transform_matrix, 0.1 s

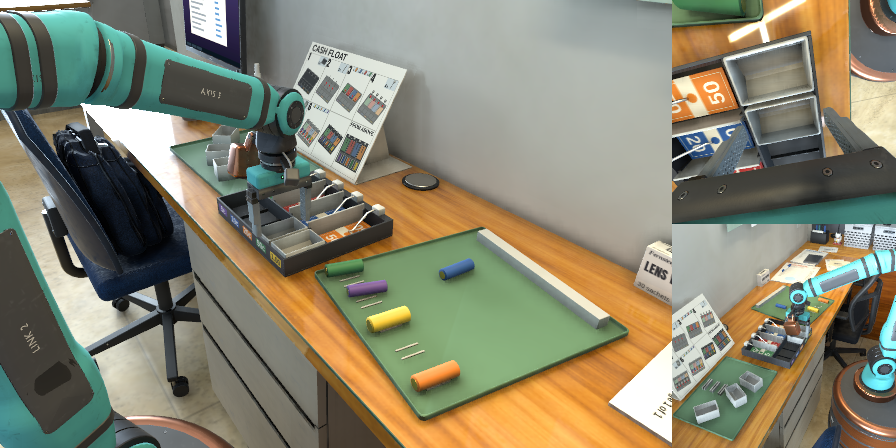R 439 268 61, 0 0 -100, -98 -21 0, 97. Camera 198 -577 561, 34 80 -50, 92 -39 0
matrix: 0.209 -0.978 -0.001 0.439 -0.978 -0.209 0.004 0.268 -0.004 0.000 -1.000 0.061; gripper: 0.097

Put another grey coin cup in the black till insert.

matrix: 0.196 -0.981 -0.002 0.438 -0.981 -0.196 0.004 0.291 -0.004 0.001 -1.000 0.083
